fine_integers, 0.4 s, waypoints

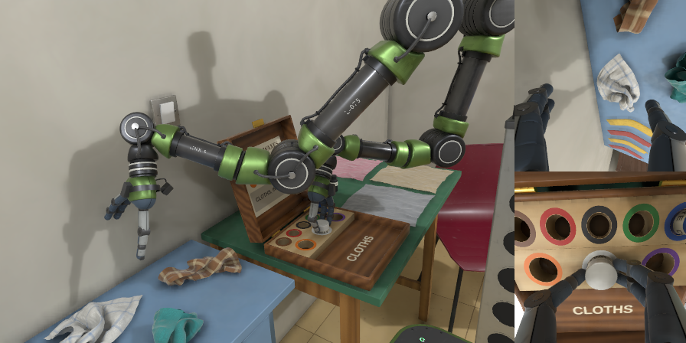R 348 194 831, 0 0 -100, 18 -98 0, 36, tips 0 -27 145, 12 26 147, -12 26 146. L 532 686 973, 33 34 -88, -94 6 -33, 126, tips 0 75 145, 12 -74 147, -12 -74 147. Base. Camera -220 948 1357, 69 -63 -34, -70 -71 -10
34836,19370,83121,31278,2808,-33,3559,0,-2672,14464,1151,2555,14656,-1151,2638,14628,53208,68599,97283,-18669,18699,100,12610,0,7519,14542,1151,-7410,14652,-1152,-7410,14652,0,0,0

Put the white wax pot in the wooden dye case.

34857,19356,83006,31285,2809,-20,3686,0,-2883,14467,1151,2762,14657,-1151,2844,14628,53182,68650,97376,-18659,18689,100,12610,0,7519,14542,1151,-7410,14652,-1152,-7410,14652,0,0,0
